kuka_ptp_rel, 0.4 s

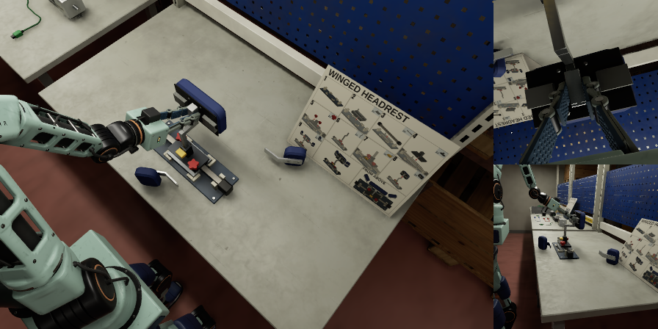R joints -71 23 -27 139 55 -39 -12, 488 230 1077, 86 1 -51, -1 100 0, 22. Torso joints 438. Base. Camera 210 -247 1830, 33 30 -90, 68 -73 0

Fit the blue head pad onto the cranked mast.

PTP_REL {A1 -0.18, A2 -0.20, A3 -0.11, A4 -0.04, A5 0.31, A6 0.01, A7 -0.43}
GRIP(33.7)
